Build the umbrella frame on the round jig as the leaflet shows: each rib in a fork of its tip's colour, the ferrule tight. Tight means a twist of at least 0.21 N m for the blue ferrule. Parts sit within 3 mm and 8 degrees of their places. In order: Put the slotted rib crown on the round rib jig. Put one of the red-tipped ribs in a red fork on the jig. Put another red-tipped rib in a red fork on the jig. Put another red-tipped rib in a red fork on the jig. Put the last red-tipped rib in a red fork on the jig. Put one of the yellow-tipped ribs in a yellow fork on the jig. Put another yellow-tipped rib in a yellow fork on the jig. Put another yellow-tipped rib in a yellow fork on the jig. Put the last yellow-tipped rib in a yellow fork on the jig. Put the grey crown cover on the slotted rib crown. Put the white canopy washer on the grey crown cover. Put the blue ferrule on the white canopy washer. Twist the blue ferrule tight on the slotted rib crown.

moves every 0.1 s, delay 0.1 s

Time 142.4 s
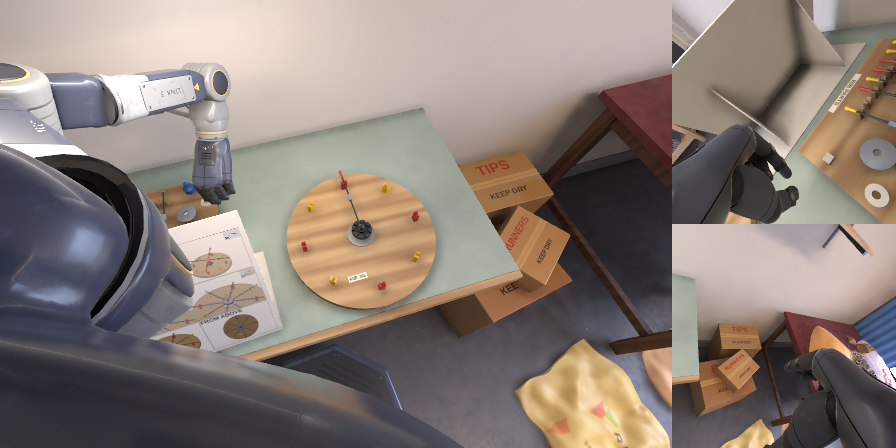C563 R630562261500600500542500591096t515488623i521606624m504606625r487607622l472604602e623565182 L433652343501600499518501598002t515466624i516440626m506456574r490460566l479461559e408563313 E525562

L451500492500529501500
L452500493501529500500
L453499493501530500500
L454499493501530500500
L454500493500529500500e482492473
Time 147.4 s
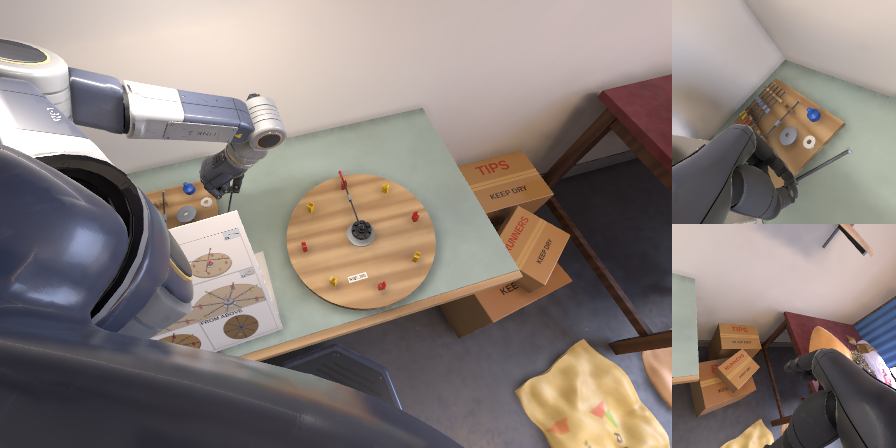C563 R630562261500600500542500591096t515488623i521606624m504606625r487607622l472604602e623565182 L447652349499600500600501502000t515463624i516446626m506456566r490458558l478459553e416562320 E525562

L545499492500531500500
L544500489501531500500
L542499486501531501500
L541500482500531501500
L539500478501530500500e527502510
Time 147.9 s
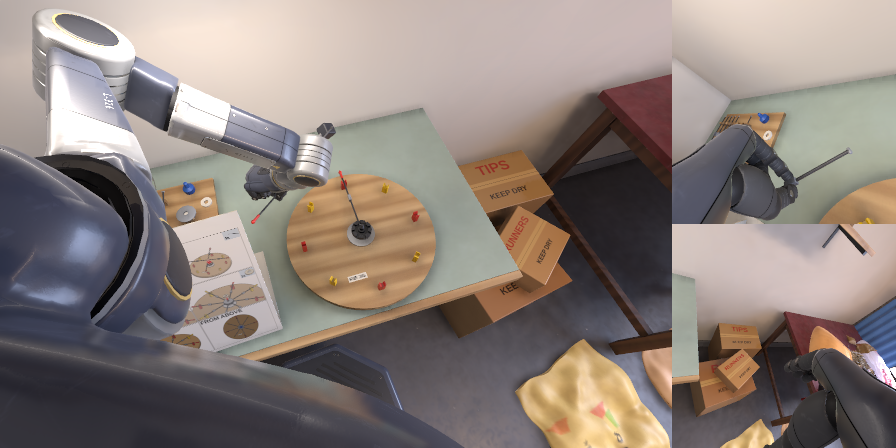C563 R630562261500600500542500591096t515488623i521606624m504606625r487607622l472604602e623565182 L474652343497600502581504441000t515463624i516446626m506456566r490458558l478459553e435561331 E525562

L537500473501529500500e529503509
L534500468501528500500e532504508
L531503467501527500500e531508506
L524512471500522500500
L516521479500517500500
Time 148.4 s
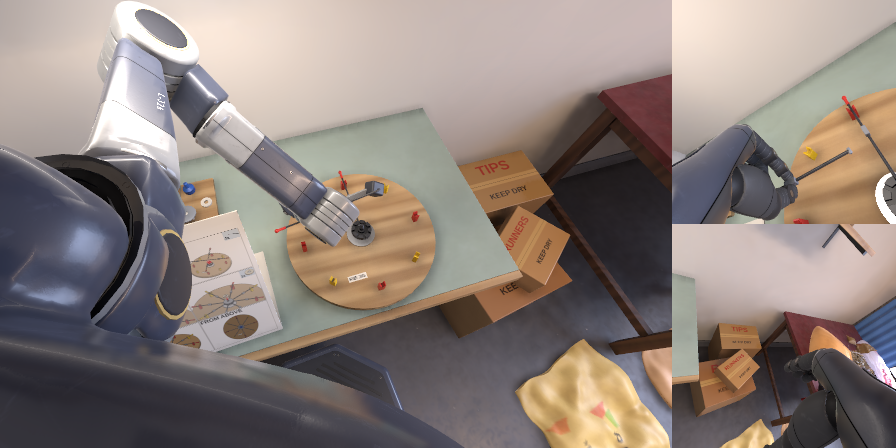C563 R630563261500600500542500591096t515488623i521606624m504606625r487607622l472604602e622565182 L492653330498600505544505410000t515463624i516446626m506456566r490458558l478459553e448563335 E525562

L507526489500509500500
L501524496500503500500
L499514499
L498504500
hold
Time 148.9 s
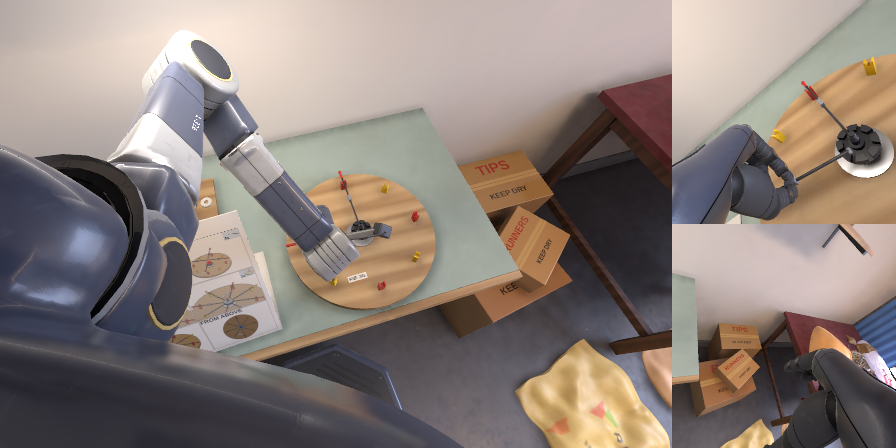C563 R630563261500600500542500591096t515488623i521606624m504606625r487607622l472604602e622565182 L496664324498600505529505404000t515463624i516446626m506456566r490458558l478459553e456571335 E525562

hold
hold
hold
L499501501500496499500
L498502502501493498500
L498502502501495499500
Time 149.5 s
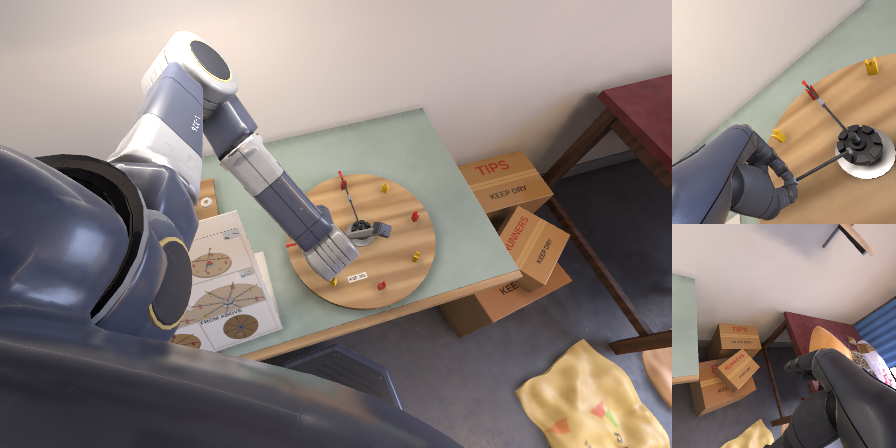C563 R630563261500600500542500591096t515488623i521606624m504606625r487607622l472604602e622565182 L496664324498600505531505405000t515463624i516446626m506456566r490458558l478459553e456571335 E525562

L499503500500498500500
L500504499
L499505499t502493498i501506498
L499505500
L499504500
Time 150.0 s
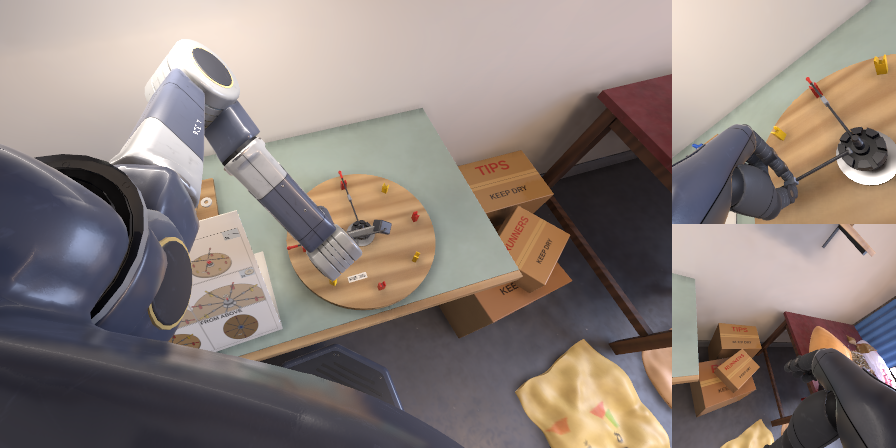C563 R630563261500600500542500591096t515488623i521606624m504606625r487607622l472604602e622565182 L496667325499600505536505407000t515463624i516446626m506456566r490458558l478459553e456574334 E525562

L499502499
hold
hold
Lt501494498i501504498
Lt500498500i500502500
Lt500501500i500499500
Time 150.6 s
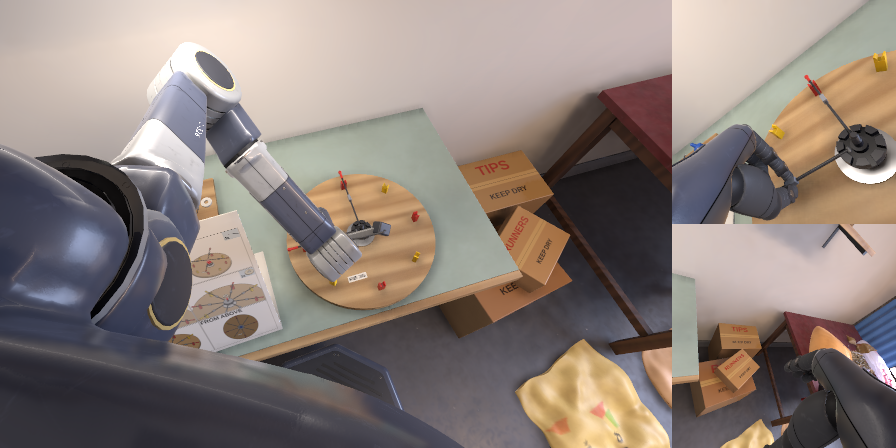C563 R630563261500600500542500591096t515488623i521606624m504606625r487607622l472604602e622565182 L496668325499600505536505407000t515463624i516445626m506456566r490458558l478459553e456574334 E525562

Lt500503500i500499500
Lt500504500i500498499
Lt501504500i499491501
Lt500504500i498489499m500500504r500501503l500502502
Lt500501500i498489499m500500506r501502503l500501504
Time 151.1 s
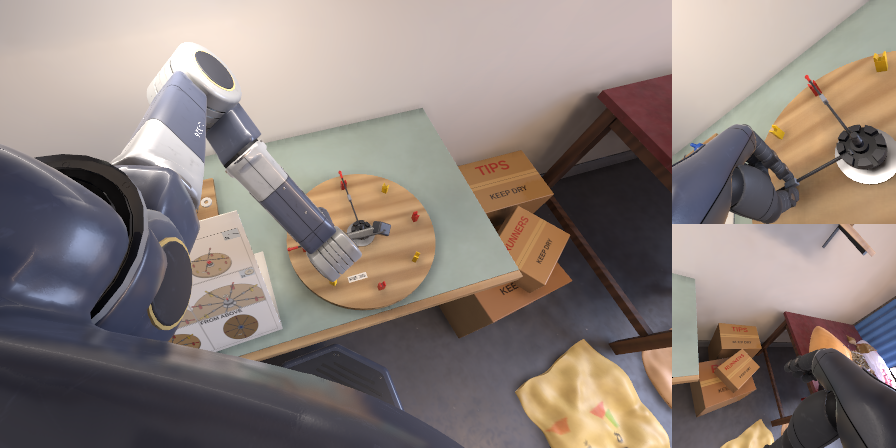C563 R630563261500600500542500591096t515488623i521606624m504606625r487607622l472604602e622565182 L496668325499600505536506407002t515467625i516445626m506456566r490458558l478459553e456574334 E525562

Li500495498m500500506r501502504
Li500499499m500501503r500501503l500500503
Li500502500m500500502
Lm500500502r500500502l500500502
hold
Lr500500502
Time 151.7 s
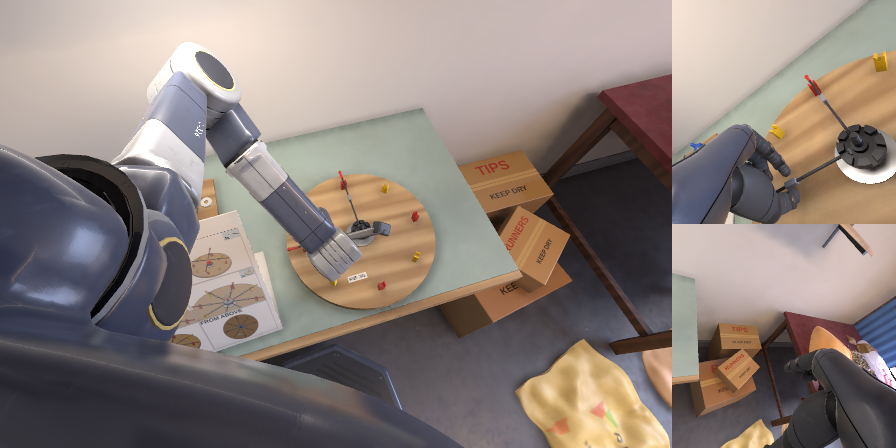C563 R630563261500600500542500591096t515488623i521606624m504606625r487607622l472604602e622565182 L496668325499600505536505407006t515469625i515438626m507456574r490461565l478460559e456574334 E525562

Lr500499502l501501501
L499497500t500496500i500504500l501501501
L498484500500498500500t500493498i501507498m500500499r500499500l501501500e493494501
L496471502500495500500t500497500i500503500m499500500l500500501
L487466512500488499500t501493498i501507498m500500499l500500499
L476469524499481499500t500502501i500497501m500500501l500500501
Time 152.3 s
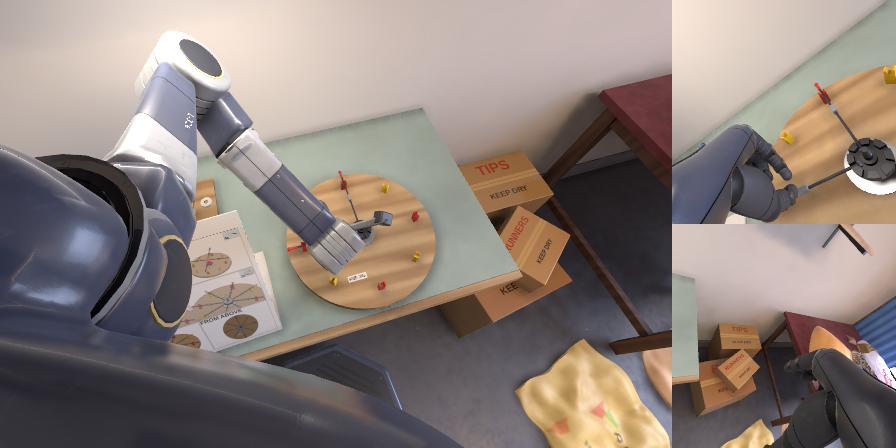C563 R630562261500600500542500591096t515488623i521606624m504606625r487607622l472604602e622565182 L494657327499600505544505410000t515463624i516443625m506456574r490460566l479461559e451568335 E525562

L466481531499476500500i500498501
L460493533499473500500e463491491
L457499530499471499500t500501500
L454500525499470499500
L452500519500470500500
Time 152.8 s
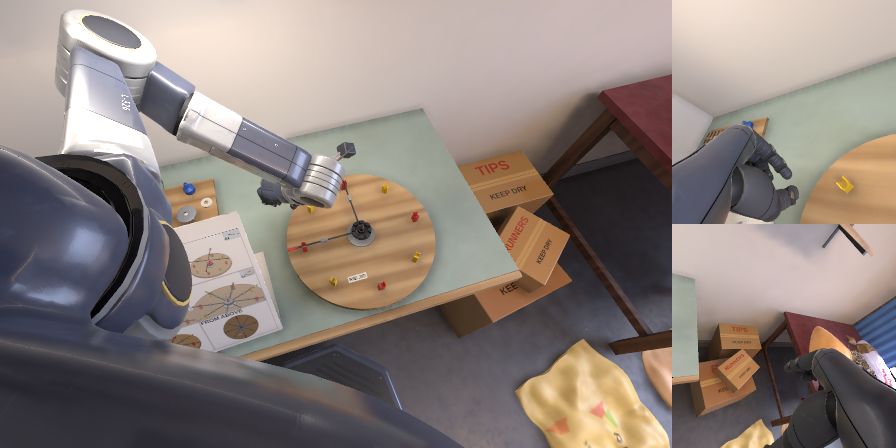C563 R630563261500600500542500591096t515488623i521606624m504606625r487607622l472604602e622565182 L473653343498600502583502444001t515465624i516441626m506456575r490460566l479461560e431562330 E525562

L451499513500470500500e468500484
L450499508500470499500
L449500505499470499500
L447500503500471499500
L445500499500472499500
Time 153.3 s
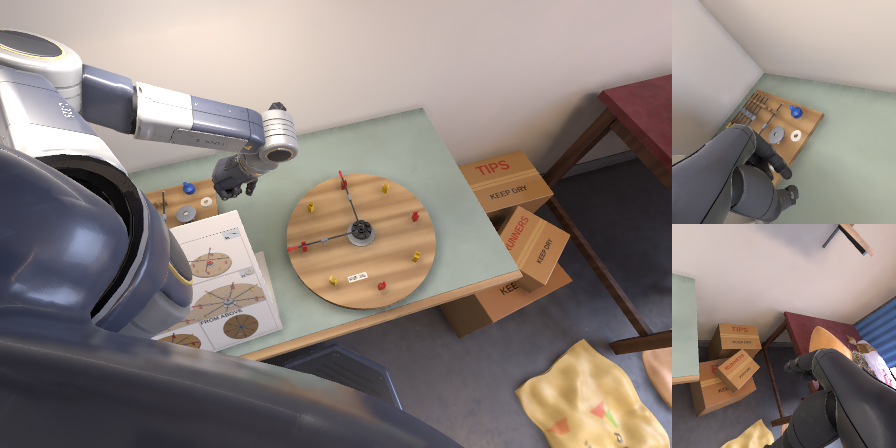C563 R630562261500600500542500591096t515488623i521606624m504606625r487607622l472604602e623565182 L448652348499600500600501492001t515465624i516441626m506456575r490460566l479461560e417561322 E525562

L443499496500474499500e471499473
L441499494500478500500e472498471
L439500491500487500500e474493470
L438500489500495500500e476489469
L437499487e477487466
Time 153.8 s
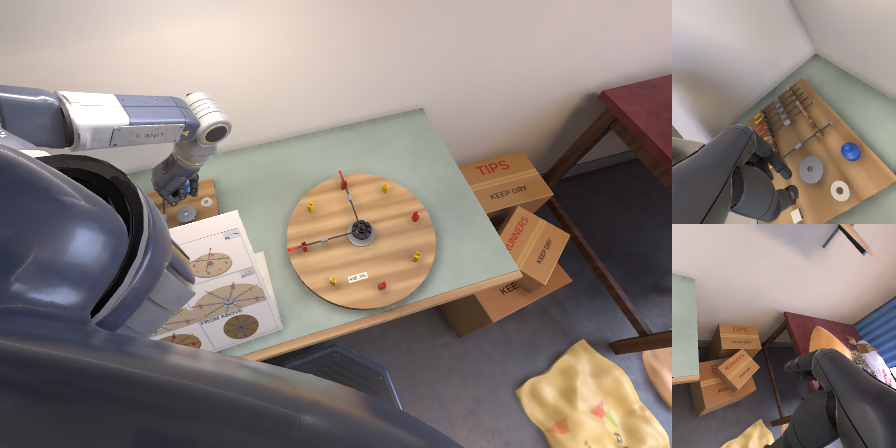C563 R630562261500600500542500591096t515488623i521606624m504606625r487607622l472604602e623565182 L413652344500600500596500529001t515465624i516441626m506456575r490460566l479461560e399558303 E525562

L438499485e480488467
L438499483e483490466
L440501483
L447510484
L458519487
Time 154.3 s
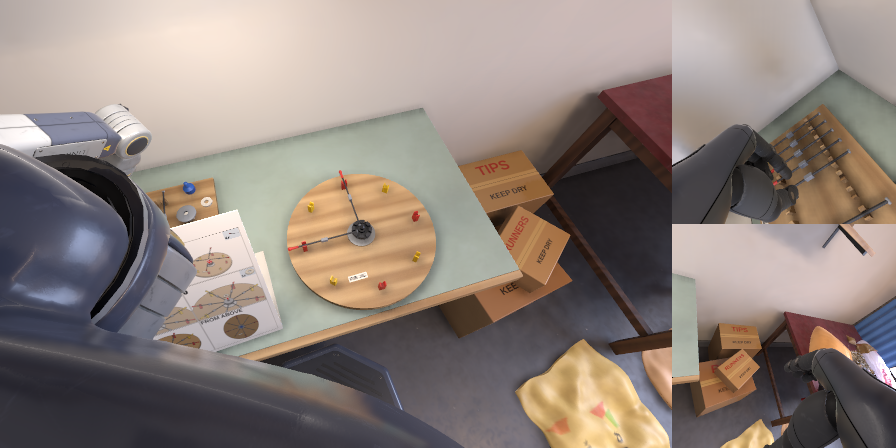C563 R630562262500600500542500591096t515488623i521606624m504606625r487607622l472604602e623565182 L383653337501600500596499529001t515465624i516441626m506456575r490460566l479461560e392553288 E525562

L476528492
L491530496
L499519499
L500506500
hold
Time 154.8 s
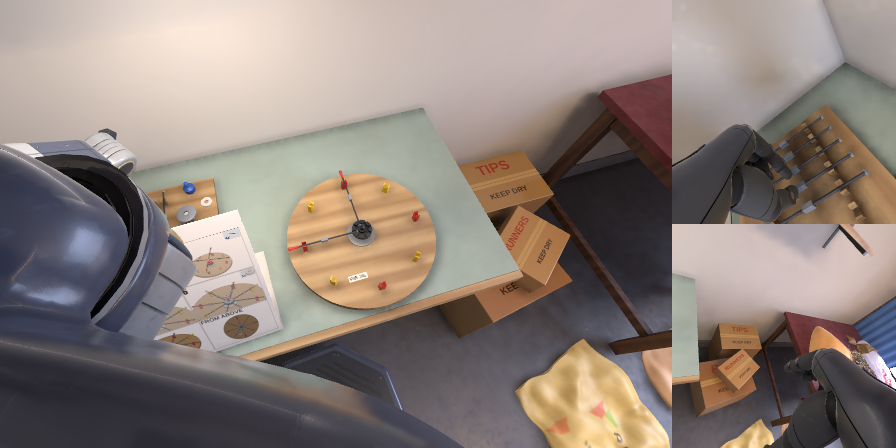C563 R630562262500600500542500591096t515488623i521606624m504606625r487607622l472604602e623565182 L374665334500600500596500529001t515465624i516441626m506456575r490460566l479461560e391561285 E525562

hold
hold
hold
L500505498
L501510498
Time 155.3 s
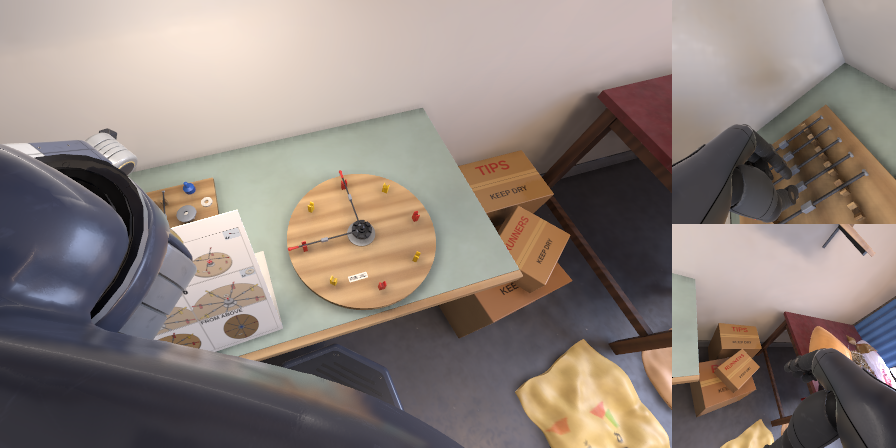C563 R630562262500600500542500591096t515488623i521606624m504606625r487607622l472604602e623565182 L374666334500600500596500529001t515465624i516441626m506456575r490460566l479461560e391561286 E525562

L501512498
L500510498
L500508498
L500506499
hold
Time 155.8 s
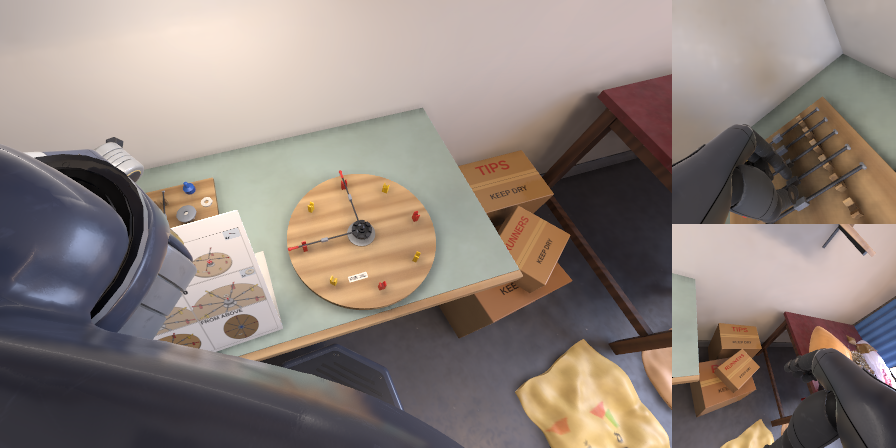C563 R630562262500600500542500591096t515488623i521606624m504606625r487607622l472604602e623565182 L374671333500600500596500529001t515465624i516441626m506456575r490460566l479461560e392565287 E525562

L500501499
hold
hold
hold
hold
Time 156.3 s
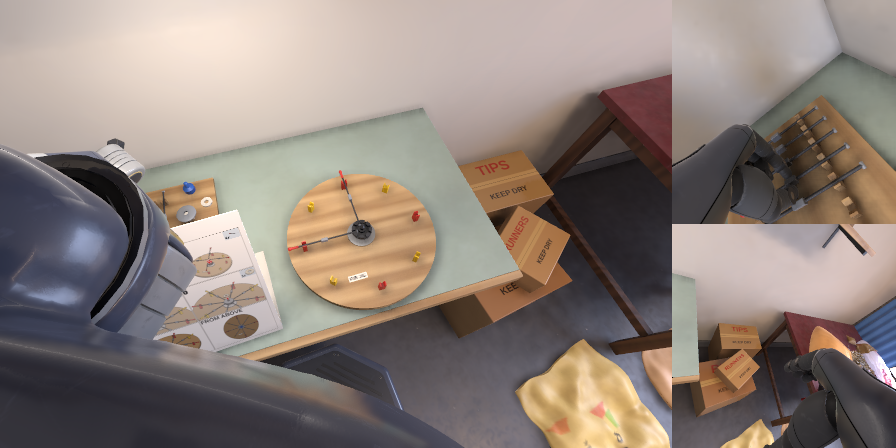C563 R630562262500600500542500591096t515488623i521606624m504606625r487607622l472604602e623565182 L374672333500600500596500529001t515465624i516441626m506456575r490460566l479461560e392565287 E525562

Lt500496500i501506500
hold
Lt500496500i501507499
Lt500498499i500505498m500500499l500500499
Lt501493498i501508497m500500497r500500498l500500497
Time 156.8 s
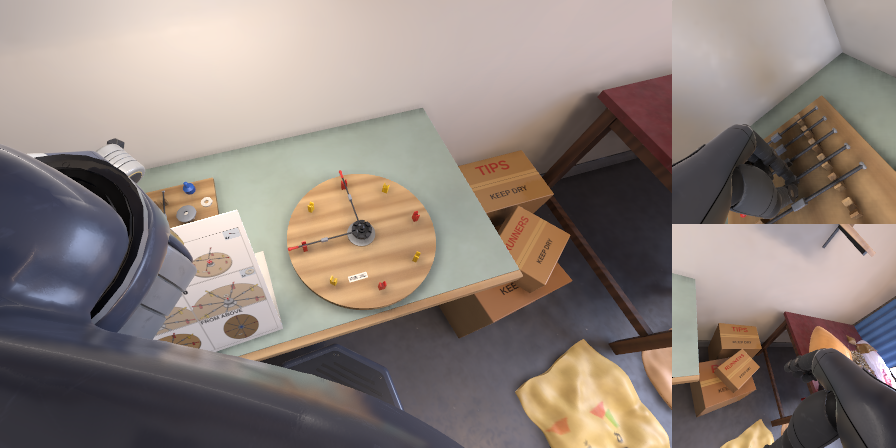C563 R630562262500600500542500591096t515488623i521606624m504606625r487607622l472604602e623565182 L374672333500600500596500529000t515464625i516445626m506456575r490460566l479461560e392565287 E525562

Lt501493497r500500497l501500497
L500494499t501491498m500500497
L500485499t500493498m500500497r500500497l501500497
L501476500
L502469500i501508498m500500497r500500497e496480493
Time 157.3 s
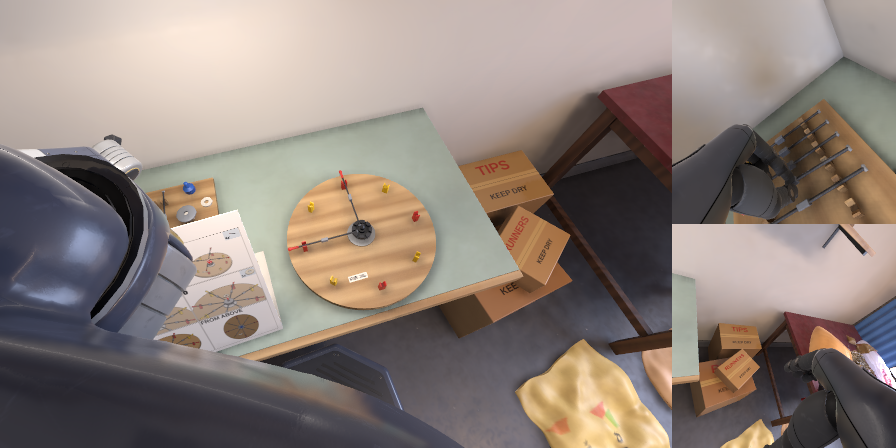C563 R630562262500600500542500591096t515488623i521606624m504606625r487607622l472604602e623565182 L375666334500600500596500529000t515463625i517445626m506456570r490460561l479461555e391561286 E525562

L511466504t501493498m500500497l500499498e498479498
L526467512e501483508
L541476518m500499498r499499498
L550488521499500501500
L556497519
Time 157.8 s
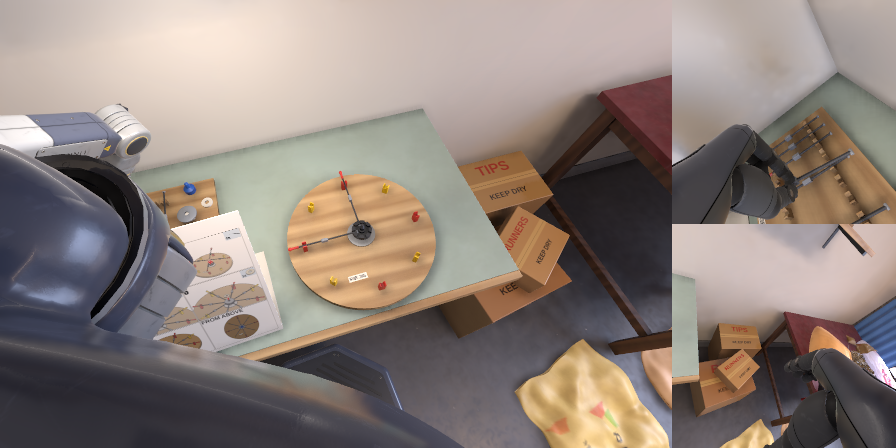C563 R630563262500600500542500591096t515488623i521606624m504606625r487607622l472604602e623565182 L391653341499600500596501529000t515463625i517446626m506455566r490459559l479460553e394555292 E525562

L559500514
L559500507
L560499501500500500500
L560499496e521513527
L560500493500500501500e523517526
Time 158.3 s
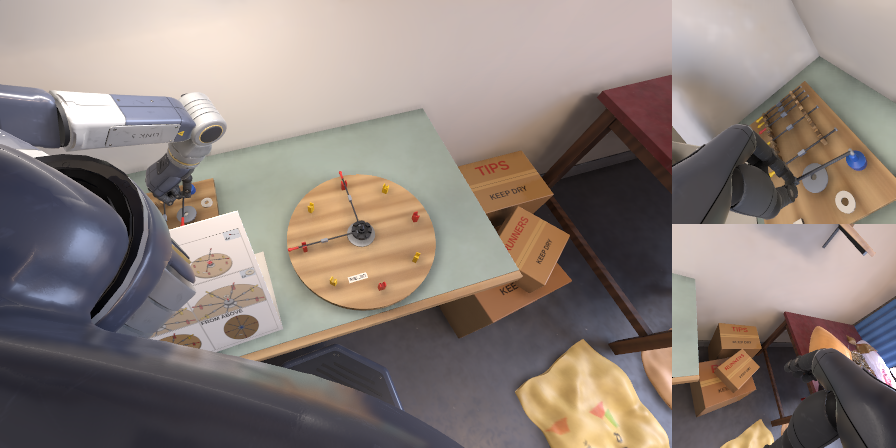C563 R630562261500600500542500591096t515488623i521606624m504606625r487607622l472604602e623565182 L423652345499600500596501529000t515463625i517446626m506455566r490459559l479460553e404559309 E525562

L560500489
L559500487
L558500485
L558500483
L557500481499500500500e543507526
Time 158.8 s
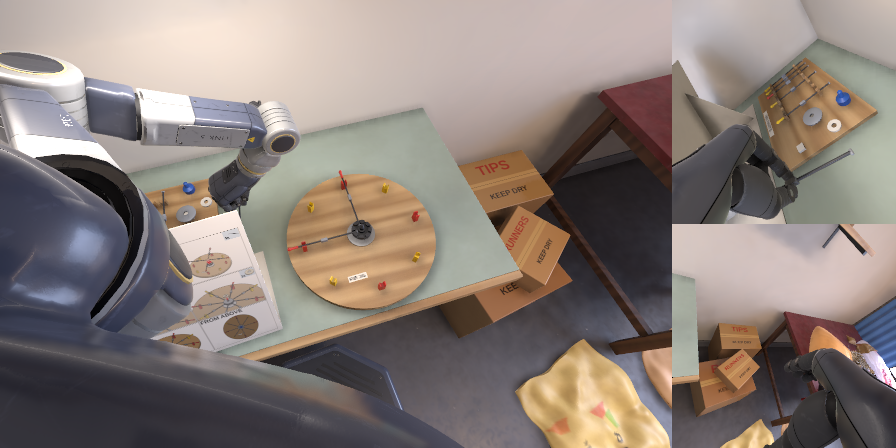C563 R630562261500600500542500591096t515488623i521606624m504606625r487607622l472604602e623565182 L456652338498600500596502529000t515463625i517446626m506455566r490459559l479460553e420568323 E525562

L556500480499500501500e552498528
L557500480t503492498m500500499r500499499l500499499e553501523
L556500478e554500518
L555499477e556501513
L555499476500500500500e556506507
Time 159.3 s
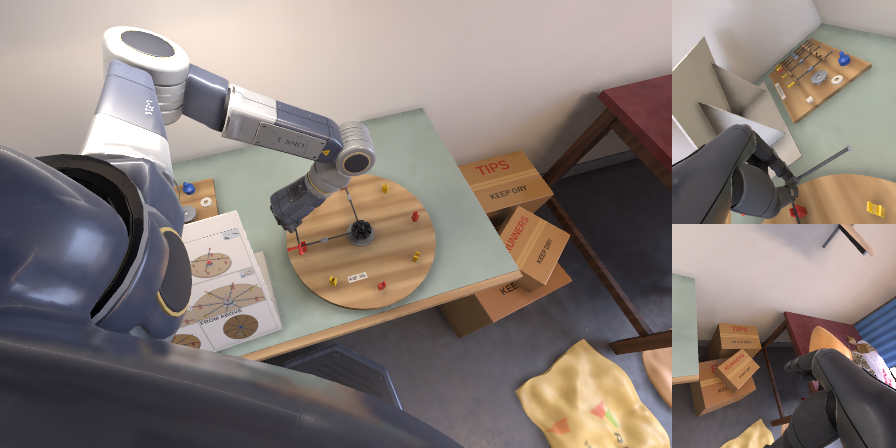C563 R630562261500600500542500591096t515488623i521606624m504606625r487607622l472604602e622565182 L484652328496600499596504529000t516463625i517446626m506455565r490458558l478459553e443568333 E525562

L555500475e559503503
L554500474e558500499
L553500475
L550500475499500500500
L542506479
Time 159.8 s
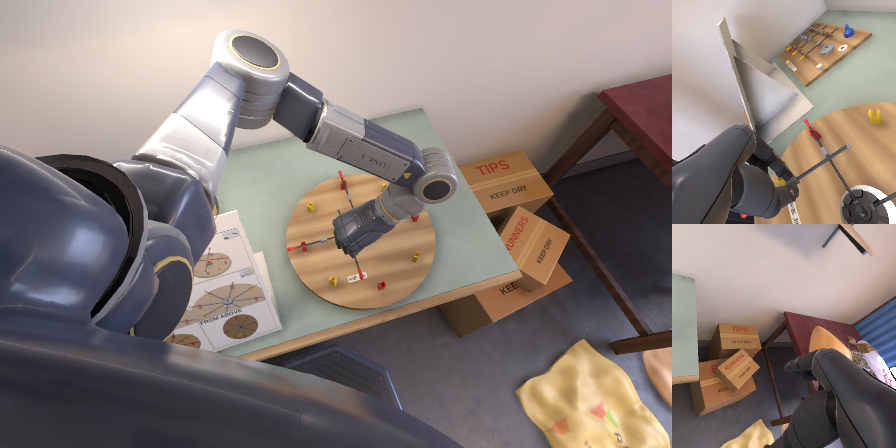C563 R630563261500600500542500591096t515488623i521606624m504606625r487607622l472604602e622565182 L516652313495600498596506529000t516463625i517446626m506455565r490458558l478459552e480571332 E525562

L530516484t501492497i501507497
L517524490
L506526496
L500520500
L498509501
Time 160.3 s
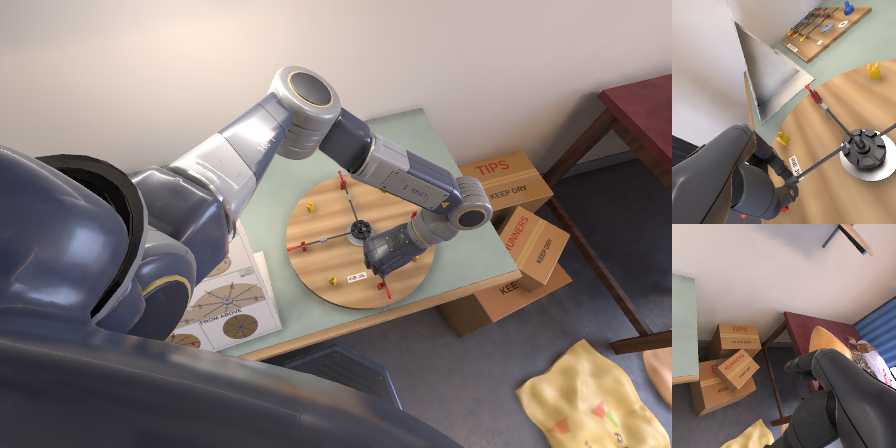C563 R630562261500600500542500591096t515488623i521606624m504606625r487607622l472604602e622565182 L526663309495600498596506529000t516463624i516445626m506455565r490458558l478459552e491578327 E525562

hold
hold
hold
L499503499501500500500
L499506498
L498506498500501500500
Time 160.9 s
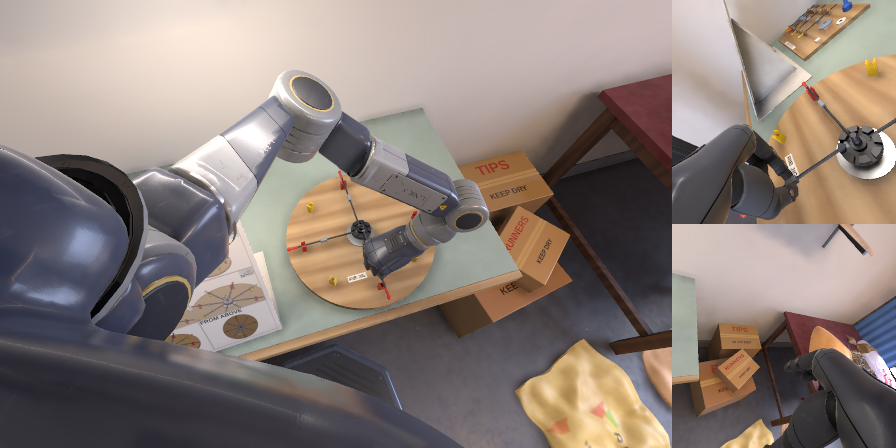C563 R630563261500600500542500591096t515488623i521606624m504606625r487607622l472604602e622565182 L526665309495600499596505529000t516463624i516445626m506455565r490458558l478459552e491579326 E525562

L498505499
L499505500
L499504500
hold
Lt500493498
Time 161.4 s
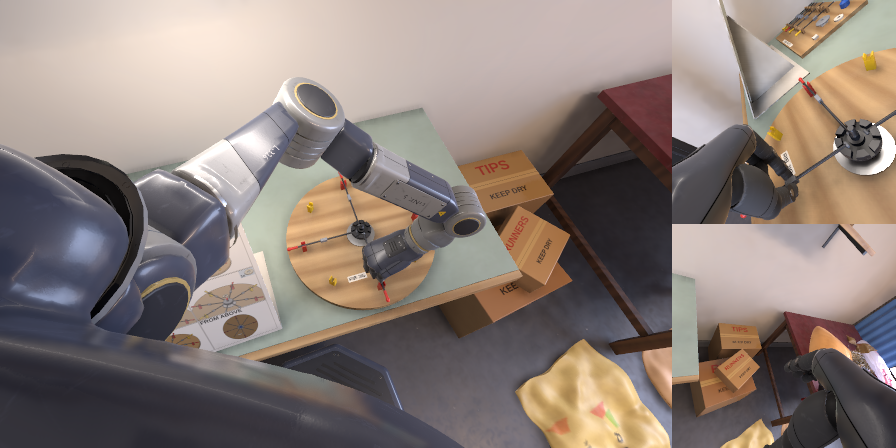C563 R630563261500600500542500591096t515488623i521606624m504606625r487607622l472604602e622565182 L526668308495600499596505528000t516463624i516445626m506455565r490458558l478459552e492580325 E525562

L499500499
hold
Lt500494498i500506498
Lt500498500i500502500
Lt500501500i500499500
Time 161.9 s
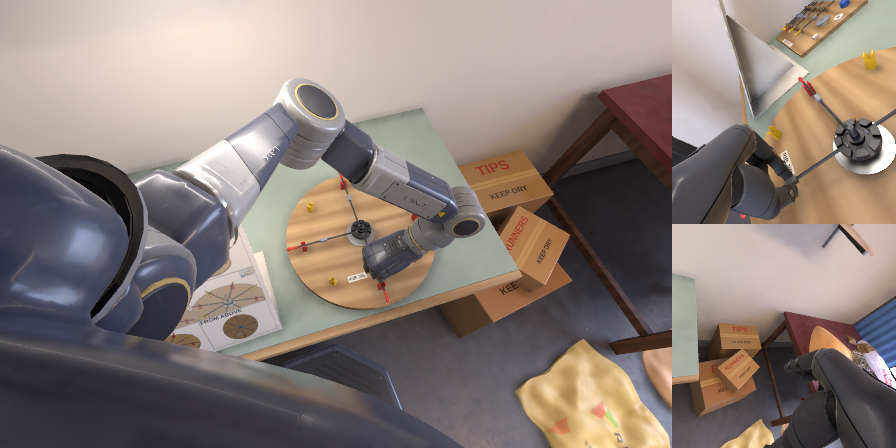C563 R630563261500600500542500591096t515488623i521606624m504606625r487607622l472604602e622565182 L526668308495600499596505528000t515463624i516445626m506455565r490458558l478459552e492580325 E525562

Lt500502500i500498500
Lt500503499i500497499
Lt501504500i500496500
Lt500504500i499494500m500501503r500500502l500502502
Lt500502500i499496500m500501505l500502503
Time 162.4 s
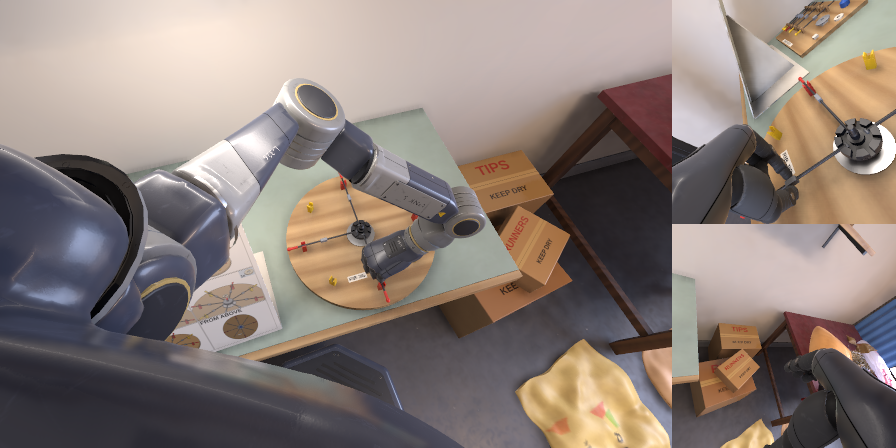C563 R630563261500600500542500591096t515488623i521606624m504606625r487607622l472604602e622565182 L526668308495600499596505528003t516467624i516441626m506455565r490458558l478459552e492580325 E525562

Lm500499504r500501506l500501502
Lm500499504l500500502
Lm500500502r500501505
Lm500500502r500500502l501500502
Lm500500502r500500502
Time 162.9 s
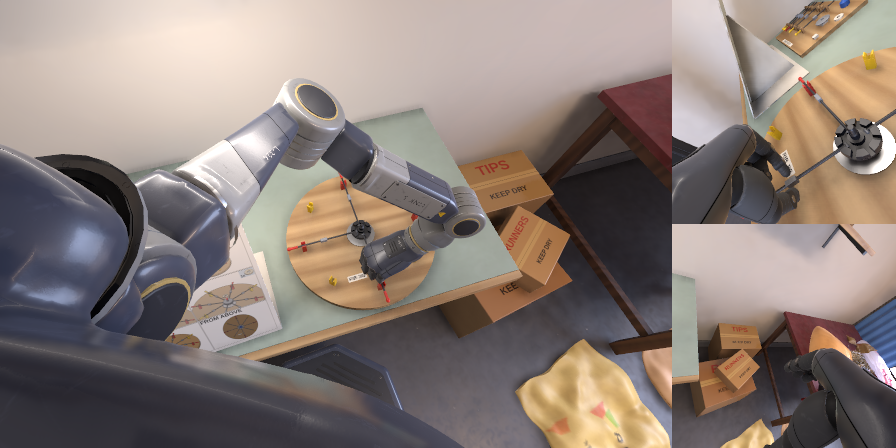C563 R630563261500600500542500591096t515488623i521606624m504606625r487607622l472604602e622565182 L526668308495600499596505528006t515468624i515438626m507455571r490459564l478460556e492580325 E525562

Ll500500502
Ll500500502
Lm500501501
hold
L498500500l501500501
hold
hold
L498499499
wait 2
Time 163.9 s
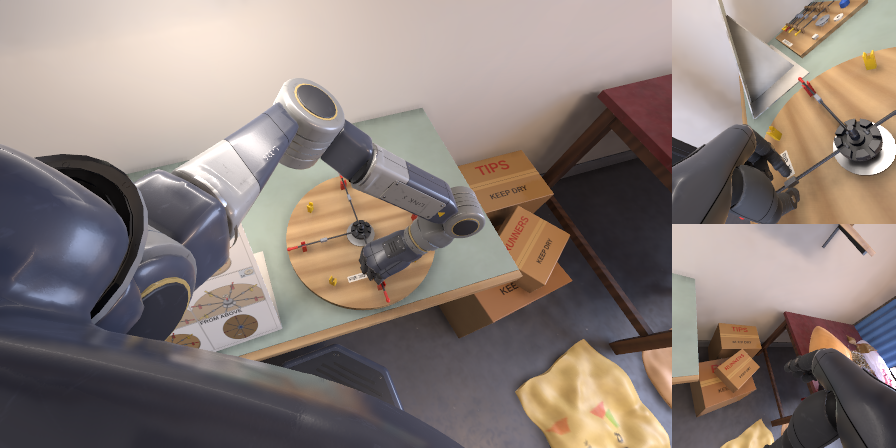C563 R630563261500600500542500591096t515488623i521606624m504606625r487607622l472604602e622565182 L525668308495600499596505528006t515468624i515438626m507456574r490459566l479461559e491580325 E525562

L498484500t500499500i501503499
L496469503t501492498i502510497m500500499r500500498l500500499
L485465513t500498500i501503499m499500500r500501500l500501500
L472469524t500491497i501509497m500500498r500500498l500500499
L461480534500499499500t501485494i502514494m500500497r500500497l500500497
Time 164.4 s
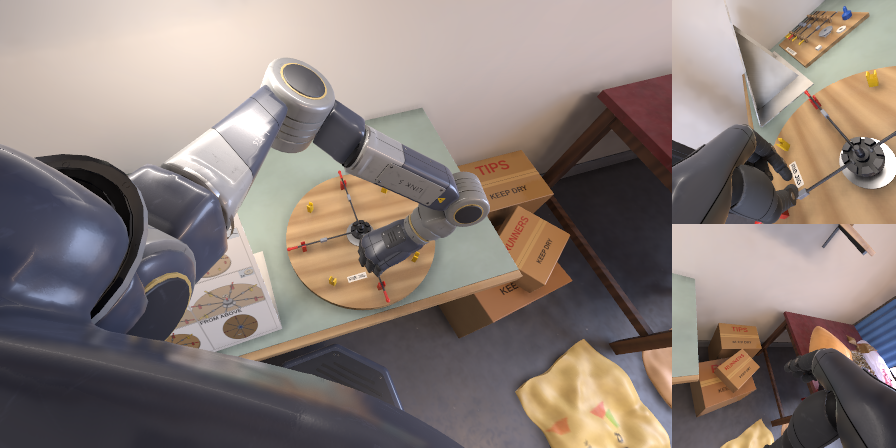C563 R630563261500600500542500591096t515488623i521606624m504606625r487607622l472604602e622565182 L521656312495600499596505528000t516464623i517444624m506456573r490460566l479461559e482572332 E525562

L454493540t502483494i503516494l501500497
L450499541t500506502i499493502m500500502r500500502l500500501
L450500540500500499500t500504502i499494502m500500501r500500501l500500501e454491505
L450499539t499507503i497491503m500500503r500500502l500500502e456490502
L448500537i498495502r500500501l500500502e459489499
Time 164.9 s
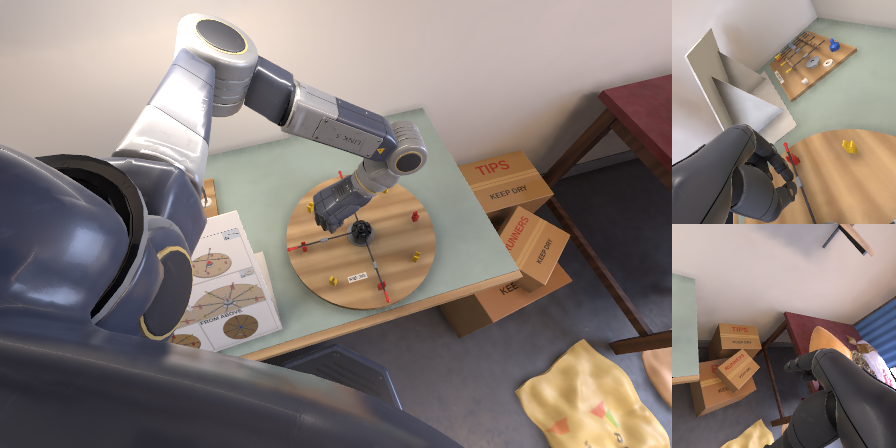C563 R630562261500600500542500591096t515488623i521606624m504606625r487607622l472604602e622565182 L496652334497600499596503529000t516463623i517444624m506456572r490460564l479461558e457565336 E525562

L447499535501500499500e459490496
L446500534t500501500r500500501e461489494
L444500532
L444500530501500500500
L443499527501500499500
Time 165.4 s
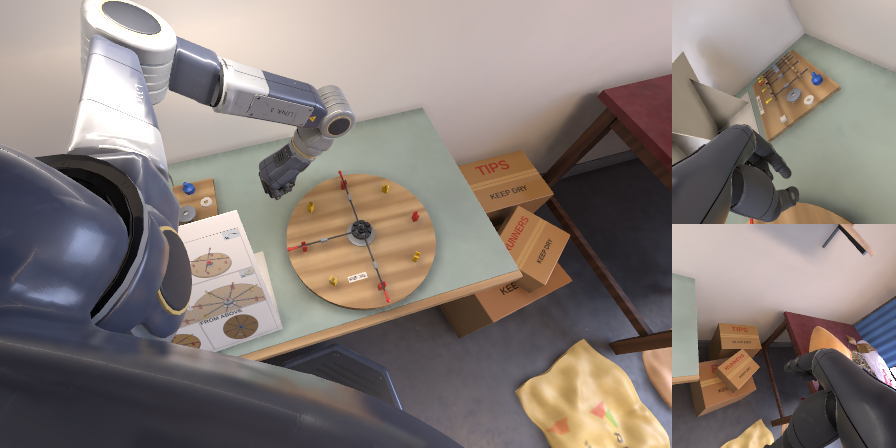C563 R630562261500600500542500591096t515488623i521606624m504606625r487607622l472604602e623565182 L467652352499600499596502529003t515466625i515440626m506456574r490460566l478461560e437558332 E525562

L441499524
L439499520
L438500515501500500500
L437499510e470496483
Re500500500 L437499505e466505476
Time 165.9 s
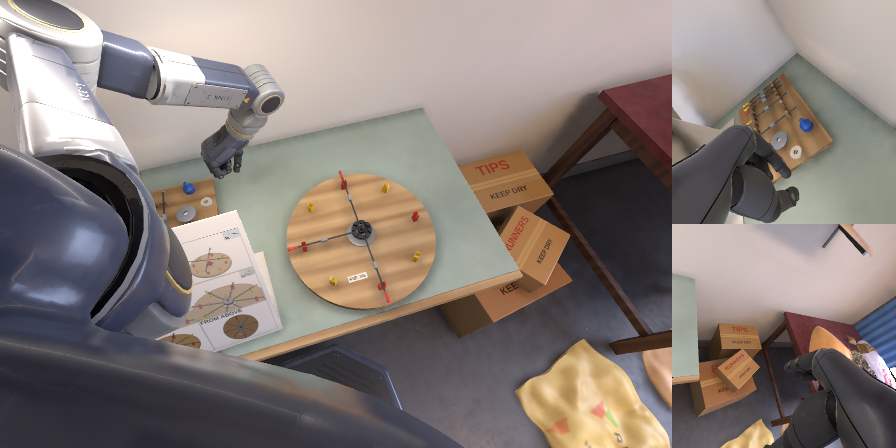C563 R630562261500600500542500591096t515488623i521606624m504606625r487607622l472604602e623565182 L434652364500600500596500529003t515466625i515440626m506456574r490460566l478461560e420554324 E525562

L437500498e466504473
L437500490e470499474
L439499483500500500500e468501467
L442499476e468504463
L445500470e472496463
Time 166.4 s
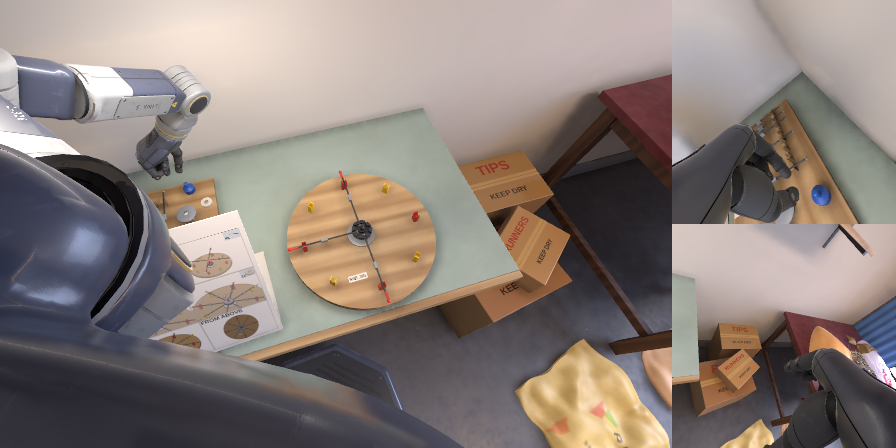C563 R630562261500600500542500591096t515488623i521606624m504606625r487607622l472604602e623565182 L401652359500600500596500529003t515466625i515440626m506456574r490460566l478461560e402556306 E525562

L448500464e477492465
L452499459
L456501456
L463510459
L471520467
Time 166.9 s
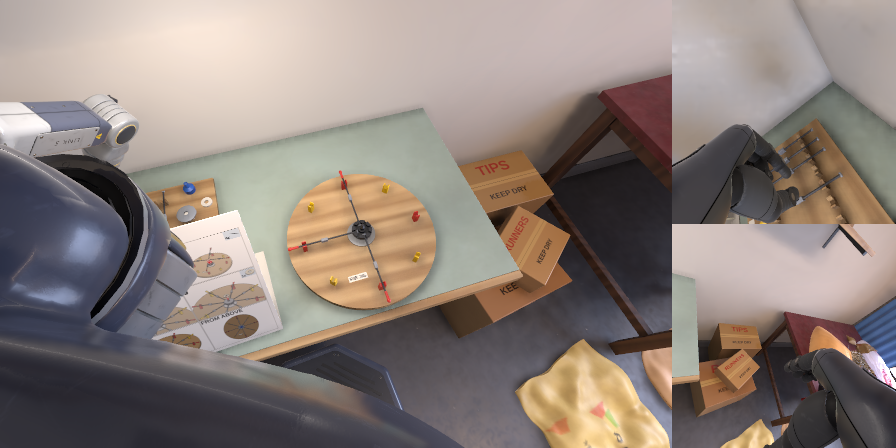C563 R630562262500600500542500591096t515488623i521606624m504606625r487607622l472604602e623565182 L376653341500600500596500529003t515466625i515440626m506456574r490460566l478461560e393552290 E525562

L484528480
L493530492
L498519498
hold
L501499499
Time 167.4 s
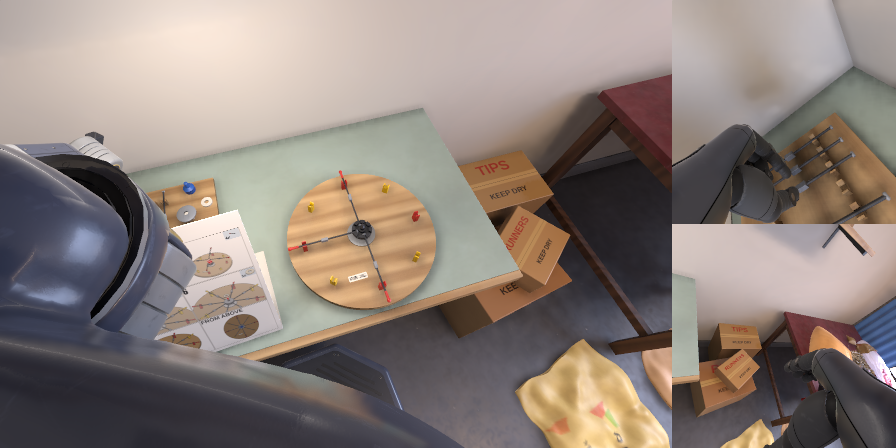C563 R630562262500600500542500591096t515488623i521606624m504606625r487607622l472604602e623565182 L368666332500600500596500529003t515466625i515440626m506456574r490460566l478461560e391559285 E525562

hold
L500500499
L500505500
L501510500
L501511499
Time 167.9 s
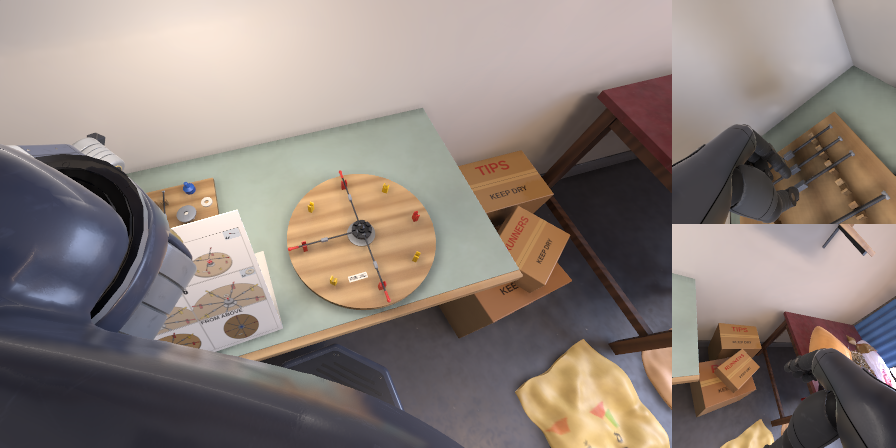C563 R630562262500600500542500591096t515488623i521606624m504606625r487607622l472604602e623565182 L368667332500600500596500529003t515466625i515440626m506456574r490460566l478461560e391561286 E525562

L501510499
L500508499501499500500
L500506499
L500503499500500500500
hold
